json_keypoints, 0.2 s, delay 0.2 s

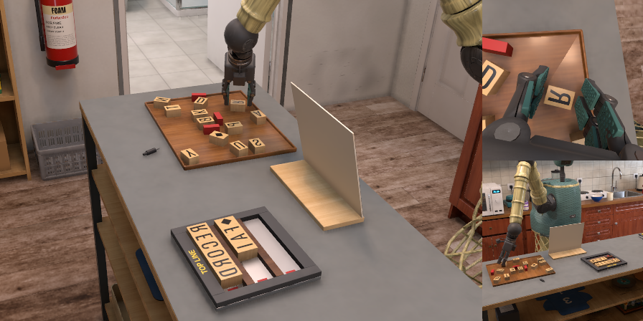R 453 -732 46, -22 -36 -91, -85 53 0, 52. Base. Camera 1303 589 752, -47 -72 -51, -85 53 4
{"arm": {"points": [480.1, -689.7, 154.8, 483.7, -751.4, 45.8, 422.9, -713.1, 45.8]}, "base": [0.0, 0.0, 0.000]}

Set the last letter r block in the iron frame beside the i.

{"arm": {"points": [480.2, -690.2, 155.2, 474.9, -746.4, 46.3, 431.9, -719.3, 46.2]}}
